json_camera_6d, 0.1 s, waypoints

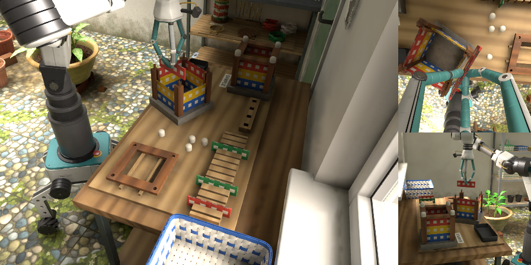R -87 -214 943, -1 73 68, -71 47 -52, 0, tips 0 -8 199, 5 4 199, -4 4 199. Base. Camera 1481, 5 -75 -67
{"arm": {"position": [-0.087, -0.214, 0.943], "rotation": [0.708, 0.489, -0.510, -0.706, 0.475, -0.525], "gripper": 0.000, "thumb": [0.000, -0.008, 0.199], "index": [0.005, 0.004, 0.199], "middle": [-0.004, 0.004, 0.199]}, "base": [0.000, 0.000, 0.000]}

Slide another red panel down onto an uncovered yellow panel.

{"arm": {"position": [-0.107, -0.231, 0.967], "rotation": [0.669, 0.520, -0.531, -0.743, 0.444, -0.500], "gripper": 0.008, "thumb": [0.000, 0.006, 0.193], "index": [-0.011, -0.006, 0.191], "middle": [0.011, -0.007, 0.192]}, "base": [0.000, 0.000, 0.000]}
